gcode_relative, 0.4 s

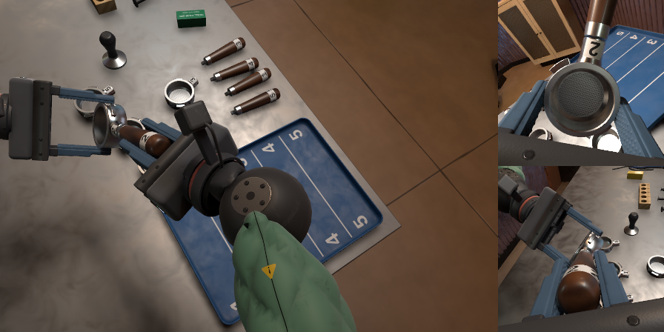R 750 112 304, -16 90 -41, 97 21 8, 29. L 733 211 223, 81 -49 -32, -58 -56 -59, 69. Camera 679 -119 708, 35 26 -90, 76 -65 11

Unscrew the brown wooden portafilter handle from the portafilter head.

T1 G91 G1 X-2.9 Y-2.4 Z-1.1 A-6.9 B-38.6 C35.2 S19.4
T2 G91 G1 X-0.2 Y0.0 Z0.2 A0.0 B0.0 C0.0 S59.7
